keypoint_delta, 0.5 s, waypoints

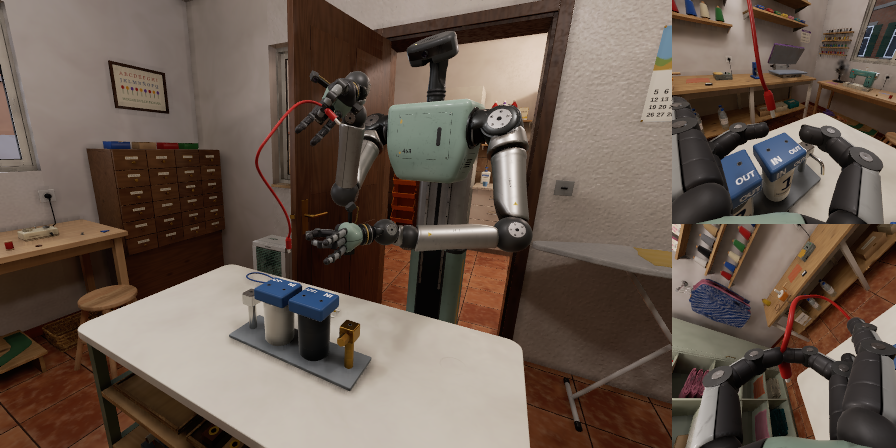R -30 -82 709, -36 36 -86, -50 71 50, 0, tips 0 -9 130, 23 77 145, 0 5 131, -23 78 145. L -66 237 756, -92 0 -39, -39 0 92, 31, tips 0 25 129, 23 -101 130, 0 -24 131, -23 -103 129. Base. Camera 521, 0 25 97, 100 -2 0

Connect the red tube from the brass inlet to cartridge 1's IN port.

R500500501t500513490i500500500m500480485r500500500 L480481466502501497497507507t500497499i500500499m500504499r500500501 B500500500
